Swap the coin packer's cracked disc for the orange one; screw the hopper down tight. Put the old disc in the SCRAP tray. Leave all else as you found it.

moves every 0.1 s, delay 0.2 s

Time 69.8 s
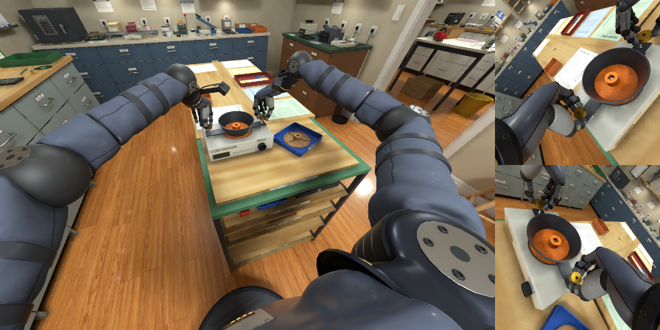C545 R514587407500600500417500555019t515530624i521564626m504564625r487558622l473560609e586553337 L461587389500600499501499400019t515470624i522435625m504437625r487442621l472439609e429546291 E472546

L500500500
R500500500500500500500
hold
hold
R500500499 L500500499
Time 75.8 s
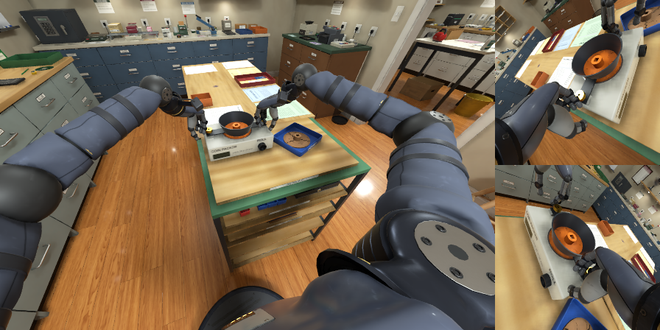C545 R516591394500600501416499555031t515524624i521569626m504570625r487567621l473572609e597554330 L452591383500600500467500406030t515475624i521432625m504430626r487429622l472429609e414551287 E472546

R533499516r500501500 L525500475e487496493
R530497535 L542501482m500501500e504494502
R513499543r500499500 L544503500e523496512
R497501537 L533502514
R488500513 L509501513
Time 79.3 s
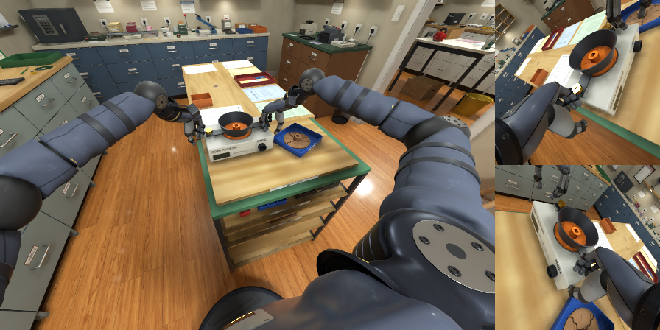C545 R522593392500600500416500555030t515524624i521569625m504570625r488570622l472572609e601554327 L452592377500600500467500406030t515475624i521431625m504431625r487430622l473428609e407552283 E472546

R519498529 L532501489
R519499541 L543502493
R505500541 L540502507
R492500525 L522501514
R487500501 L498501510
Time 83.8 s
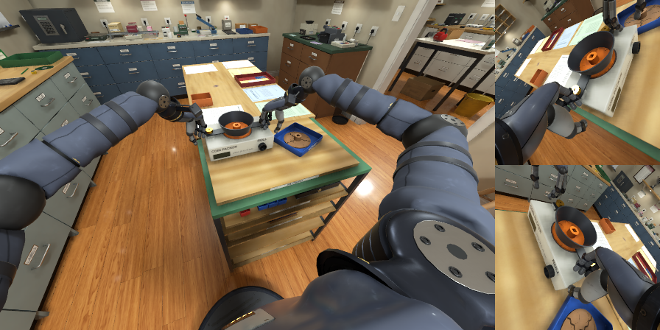C545 R525592398500600501416499555030t515524624i521569625m504570625r488571622l472572609e599554329 L458592375500600501467501406030t515475624i521430625m504430625r488430622l473428609e408552285 E472546

R494501531 L526502514e527495511
R494499514 L510500507
Li500499500
Ll500497501
Li500499500
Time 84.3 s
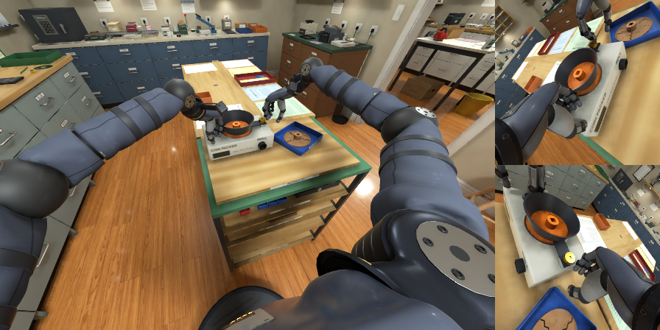C545 R526591411500600500416500555030t515524624i521570625m504569625r488570622l472572609e591553335 L470591378500600500468500405029t515475624i521432625m504431625r487430622l473430609e418549288 E472546

R500501500 Li500498500
Ll500496500
R500501501
Li501497500
Li501497501l500495500
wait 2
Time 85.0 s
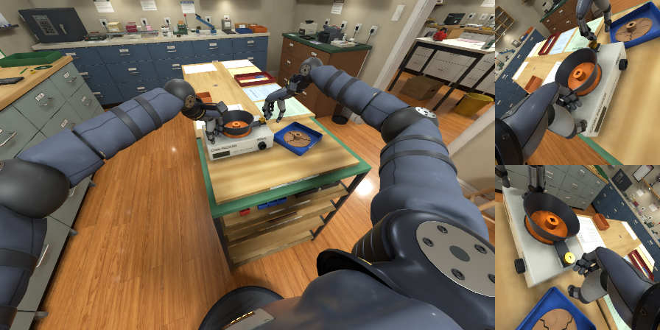C545 R526591411500600500416500555030t515524624i521570625m504569625r488570622l472572609e591553335 L470591378500600500468500405030t515476624i521430626m504431625r487430622l473430609e417549288 E472546

R496501492 L492501503i500498500l500495500
R491501482 L483501505l500494500
R488501479 L477501508i500499500l498494500
R483502478 L471501509i500501500l498498500
R480503479 L463501511i500502500r498493502l499502500
R477504479i501503501 L463503512r498488503l500504500
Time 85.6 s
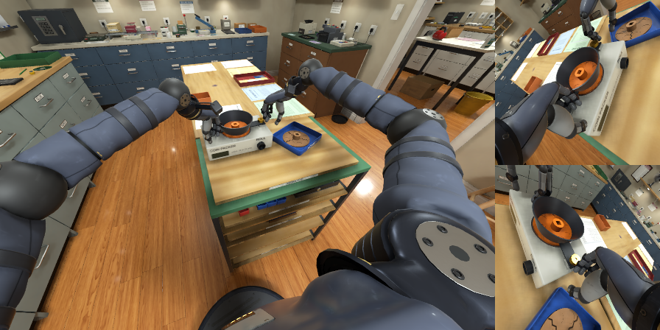C545 R522591404499600501417499555028t515524624i520566624m504569625r488570622l472572609e593553332 L465590379500600500466500406030t515476624i521429626m504431625r490438619l473424609e414550288 E472546

R479507480498498499500i500501500m501507502 L463505513m499493502r498490502
R485506483m500506502r500503500 L473506509m499492502r499499500
R505505488i500499500m500501500r500507501 L487504495i499494500m500498500r500502500
R524502497r500505501 L504500479i500498500
R532499516r500501500 L525499475m500501500e488495494
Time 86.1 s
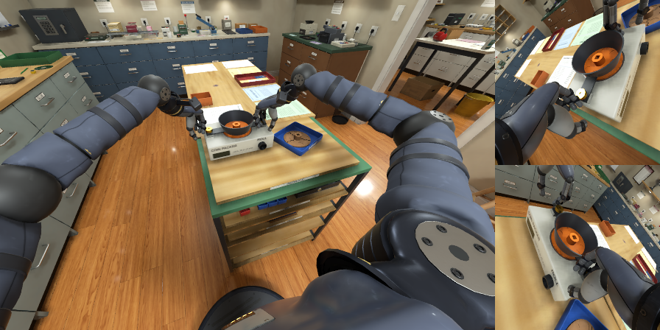C545 R516591393500600501416500555031t515524624i521569625m504570626r488569621l472572609e598553329 L451591382500600500467500406030t515475624i521431626m504429625r487428622l472428609e412551285 E472546

R530498535e494498506 L542500482i500501500m500501500e505493503
R514500542r500499500e482497515 L544502500i500501500e522496511
R497502537r500499500e475498519 L533502513e530498514
R488501513 L509501512
R486499490 L486500507
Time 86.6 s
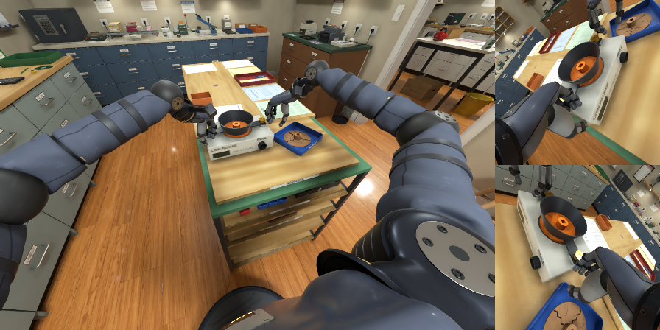C545 R526591408500600499416500554030t515524624i521569625m504570625r488570622l472572609e592553333 L468591377500600500467500406030t515475624i521431625m504430625r487431622l472429609e416549287 E472546

R487499480 L476501506
R483502477 L470501509
R481503479i501505501 L465501512r498493501
R477505478 L466504512r498489502
R480507480i500501500m501506503 L464505513m499493503r498491502
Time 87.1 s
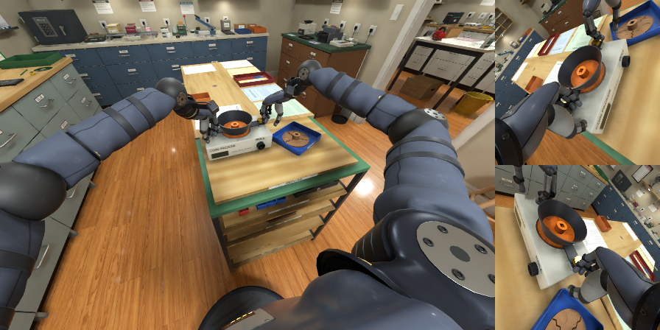C545 R521590402499600501417499555028t515524624i521568625m503565624r488570622l472572609e594553332 L462590380500600500466500406028t515475624i521431625m506434624r489437620l472428609e414550288 E472546

R486506482m500506503 L473506509m498492503r500499500
R504505487i500499500m500501500r500506502 L486504495i500494501m499498501r500502500
R522502496r500505501 L503500479i500498500
R531499515 L525499475m500501499e487495493
R530498535 L542500482e505493503
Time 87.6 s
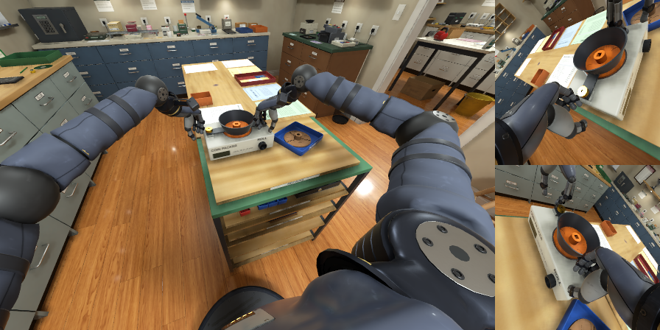C545 R520591393500600500416500554030t515524624i521569626m504570625r488571622l472572609e600553328 L452591378500600500467500406030t515475624i521430625m503430626r487429622l472428609e409551284 E472546

R514500543r500499500 L544502499e521496510
R497502537r500498500 L533502513e530498514
R488500513 L509500513
R486499489 L486500507
R487500479 L476501506
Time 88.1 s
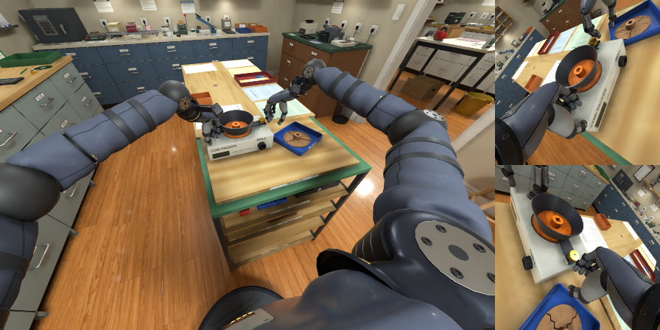C545 R526592409499600499416500554030t515524624i521569626m504570625r488570622l472572609e591554333 L469592377500600500467500406029t515475624i521432625m504431625r487430622l472430609e417550287 E472546

R483501477 L471501509
R481503478i502504500 L466501511r498492502
R478505478i501503500 L466504512m500499501r498490503
R479507479i500501500m501505502 L464505513m499492503r499492502
R483504482m501506502 L472505511m499492504r500499500
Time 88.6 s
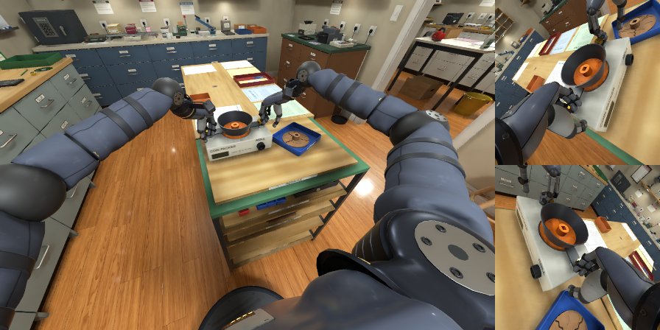C545 R519591400499600501417499555028t515524624i521569625m503564623r488570622l472572609e595554332 L459590381500600501466501406026t515476624i521430625m505438622r488431621l472428609e414551288 E472546

R490494491m500501500r500506501 L485495508m500497501r500502499
R497483503r500505501 L500484505m500501500e508485503
R497481519r500501500e485492511 L515482508e522481508
R497487533 L523487513e534487512
R499493533r500499500 L523493515
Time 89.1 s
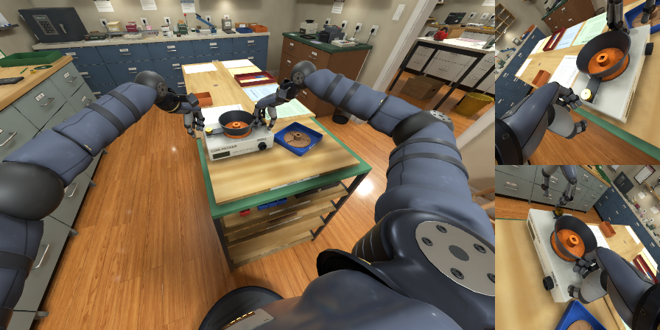C545 R515587396500600500416500554030t515524624i521568625m504570625r488571622l472572609e593552333 L452586385500600500467500406030t515475624i521430625m504430626r487430621l472428609e419546289 E472546

R500497524r500499500 L516497511
R500498511 L508498504
R498498502
hold
L499500500
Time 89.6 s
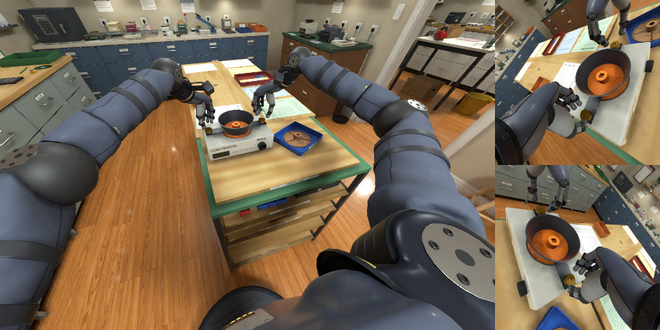C545 R514584408500600499416500554031t515524624i521569625m504570625r488570622l472572609e585550337 L461583390500600500467500406030t515475624i521430625m504431626r487430621l472428609e430545291 E472546

hold
hold
R500499499
hold
hold
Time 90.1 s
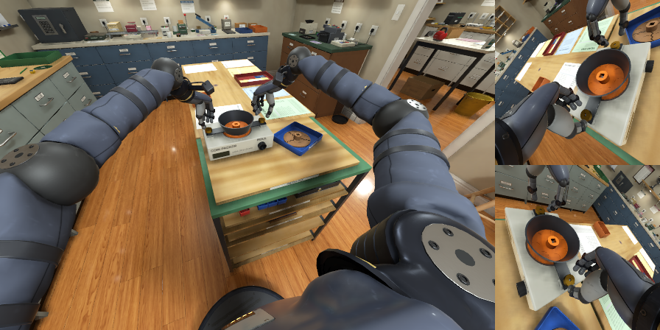C545 R514584408500600500416500554031t515524624i521569625m504570625r488570622l472572609e585550337 L461583390500600500467500406030t515475624i521430625m504431626r487430621l472428609e430545292 E472546

hold
R502485498t500491500i500509500m500509500r500509500l500509500 L500485498t500509500i500492500m500491499r501492500l500491500
R505471496t500485500i500515500m500515500r500514500l501512500 L498471494t500515500i500485500m500485499r501485500l501488500
R515467488m500512500r500513500l501510500 L494466481m500487500r500487500l501490500
R526469480l500505500 L491470468
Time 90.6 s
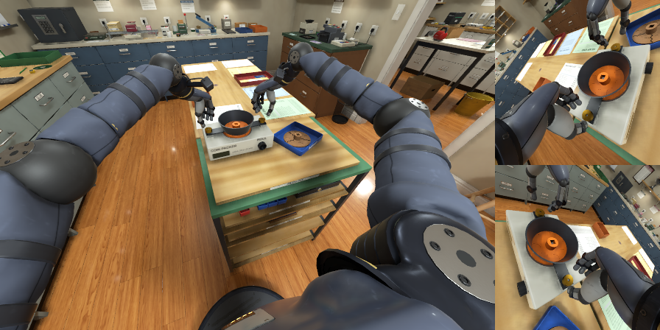C545 R516576406500600500416500554052t515514624i521581625m504581625r488581622l473582609e586548337 L460576388500600500467500406051t515486624i521419625m504419625r488419622l473418609e429542291 E472546

R533472475l499503500 L487473459l500496500e448482476
R537476472 L487476453
R534481475l500501500 L488482457
R526486481 L491487468
R515493490 L495493483
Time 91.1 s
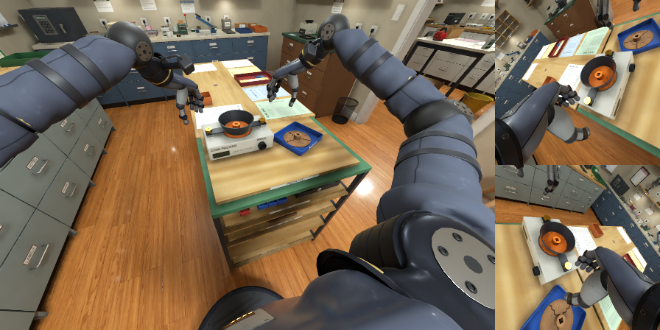C545 R533562394500600501416499554060t515509624i521584625m504584625r488585622l472587609e600547328 L454563367500600501467501406060t515491624i521416625m504416625r487415621l473413609e404533279 E472546

R505498497 L498498494
hold
hold
hold
hold
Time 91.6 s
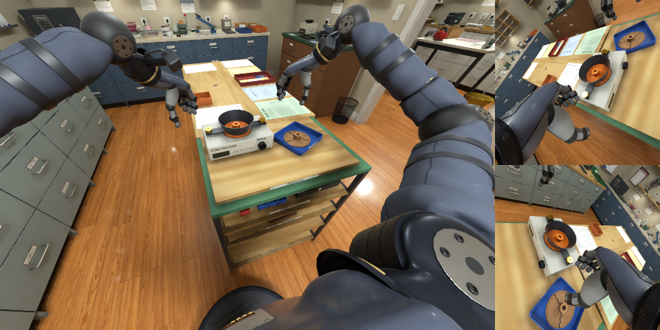C545 R536561392500600500416500554060t515509624i521584625m504584625r488585622l473587609e602547325 L453562363500600500467500406060t515491624i521416625m504416625r487415621l473413609e401532276 E472546

R500500500
hold
hold
hold
hold
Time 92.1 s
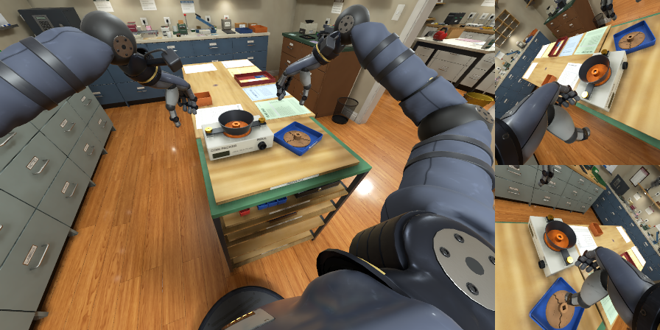C545 R536561392500600500416500554060t515509624i521584625m504584625r488585622l473587609e602547325 L453562363500600500467500406060t515491624i521416625m504416625r487415621l473413609e401532276 E472546

hold
hold
hold
